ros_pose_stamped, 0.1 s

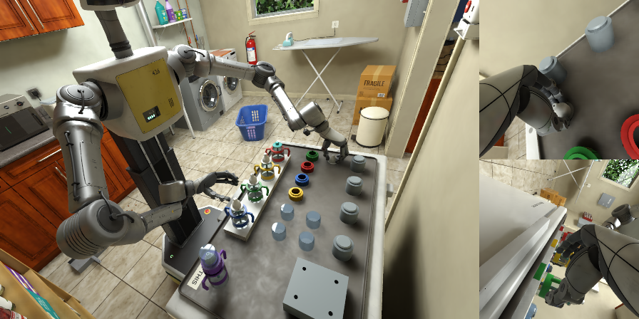R 421 -41 51, 93 21 -29, -22 98 0, 77, tips 11 4 133, 25 98 136, 7 98 135, -11 98 131. L 733 320 23, -1 0 -100, -100 -2 1, 25, tips 15 -29 134, 25 -69 136, 6 -71 136, -11 -68 131. Base. Camera 841 -505 658, -48 64 -60, 85 49 -16
right_pose: {position: {x: 0.4205, y: -0.0405, z: 0.0507}, orientation: {x: -0.087, y: 0.799, z: 0.065, w: 0.591}}
right_gripper: {position: 0.0773}
right_thumb: {thumb_x: 0.0110, thumb_y: 0.0042, thumb_z: 0.1335}
right_index: {index_x: 0.0247, index_y: 0.0977, index_z: 0.1357}
right_middle: {middle_x: 0.0066, middle_y: 0.0976, middle_z: 0.1352}
right_ring: {ring_x: -0.0110, ring_y: 0.0984, ring_z: 0.1310}
left_pose: {position: {x: 0.7329, y: 0.3203, z: 0.0226}, orientation: {x: 0.715, y: -0.699, z: -0.002, w: 0.002}}
left_gripper: {position: 0.0250}
left_thumb: {thumb_x: 0.0150, thumb_y: -0.0293, thumb_z: 0.1343}
left_index: {index_x: 0.0251, index_y: -0.0695, index_z: 0.1358}
left_middle: {middle_x: 0.0060, middle_y: -0.0715, middle_z: 0.1356}
left_ring: {ring_x: -0.0109, ring_y: -0.0681, ring_z: 0.1310}
base: {forward: 0.0000, left: 0.0000, turn_left: 0.000}

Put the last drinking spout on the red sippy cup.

right_pose: {position: {x: 0.4209, y: -0.0403, z: 0.0506}, orientation: {x: -0.087, y: 0.799, z: 0.065, w: 0.591}}
right_gripper: {position: 0.0771}
right_thumb: {thumb_x: 0.0111, thumb_y: 0.0042, thumb_z: 0.1335}
right_index: {index_x: 0.0247, index_y: 0.0979, index_z: 0.1357}
right_middle: {middle_x: 0.0065, middle_y: 0.0978, middle_z: 0.1353}
right_ring: {ring_x: -0.0110, ring_y: 0.0986, ring_z: 0.1310}
left_pose: {position: {x: 0.7331, y: 0.3206, z: 0.0223}, orientation: {x: 0.715, y: -0.699, z: -0.002, w: 0.002}}
left_gripper: {position: 0.0097}
left_thumb: {thumb_x: 0.0150, thumb_y: -0.0342, thumb_z: 0.1323}
left_index: {index_x: 0.0241, index_y: -0.0665, index_z: 0.1348}
left_middle: {middle_x: 0.0060, middle_y: -0.0710, middle_z: 0.1350}
left_ring: {ring_x: -0.0109, ring_y: -0.0657, ring_z: 0.1316}
base: {forward: 0.0000, left: 0.0001, turn_left: 0.000}
